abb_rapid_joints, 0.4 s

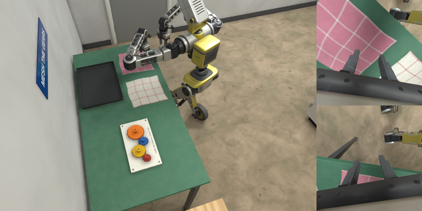R joints 106 3 -100 104 -76 78 7, 321 62 107, 0 0 -100, -100 0 0, 46. L joints 81 74 -75 132 92 -96 -32, 319 271 106, 0 0 -100, -100 0 0, 46. Torso joints 360. Base. Camera -802 1054 1259, 46 -38 -80, -64 -77 0
T_ROB_R: MoveAbsJ [106.2,3.2,-100.3,103.7,-76.3,77.6,7.3], vmax, fine, tool0;
T_ROB_R: g_MoveTo 46.4;
T_ROB_L: MoveAbsJ [81.0,74.1,-75.2,132.3,92.3,-96.2,-31.9], vmax, fine, tool0;
T_ROB_L: g_MoveTo 46.2;
Set_torso [360.4];
Set_base [0.0,0.0,0.0];

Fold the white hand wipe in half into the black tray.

T_ROB_R: MoveAbsJ [106.2,3.2,-100.3,103.7,-76.3,77.6,7.4], vmax, fine, tool0;
T_ROB_L: MoveAbsJ [81.0,74.4,-75.1,132.3,92.4,-96.2,-32.2], vmax, fine, tool0;
Set_base [26.3,2.9,12.4];
